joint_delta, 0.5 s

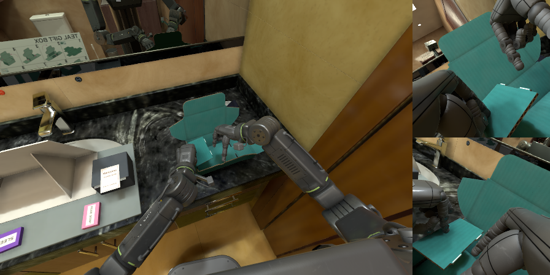R joints 17 34 -25 110 53 -60 9, 499 -114 119, -1 38 -93, 88 45 17, 52, tips 33 -26 95, 14 40 105, 5 36 63, -9 34 56, -19 32 50. L joints 8 9 -47 105 -37 -49 61, 498 -36 87, 53 -23 -82, -84 3 -55, 0, tips 18 -37 68, 14 -42 105, 5 -37 62, -8 -34 56, -19 -32 50. Torso joints 794. Base. Head -10 51. Camera 126 -15 638, 62 -11 -78, -17 -98 0

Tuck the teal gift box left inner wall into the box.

R493453462500428509531499t500498499i500500501m500500500r500500500l500500500 L501500501496502502501500t500500500i499494501m500500500r500500500l500500500 B500500500
